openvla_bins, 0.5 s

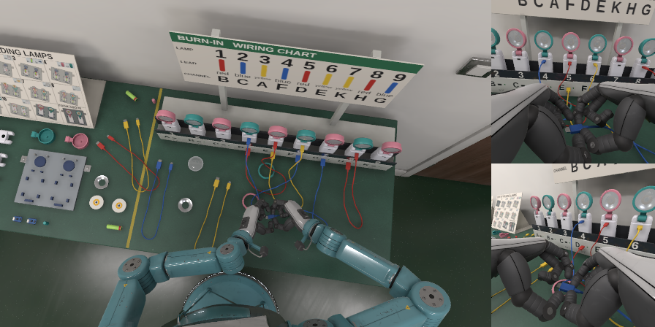R 84 171 1255, -71 25 66, -12 -96 24, 1, tips 17 35 106, 19 57 108, 6 45 62. L 82 168 1249, 68 4 73, 19 96 -22, 16, tips 17 -24 106, 17 -66 108, 6 -43 74. Base. Camera 1357, 1 -24 -97

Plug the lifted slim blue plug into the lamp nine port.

131 123 122 128 129 131 0 129 137 122 130 120 122 128 128 129 126 128 126 128 128 128 32 128 125 128 128 128 128 128 128 128 128 128 128
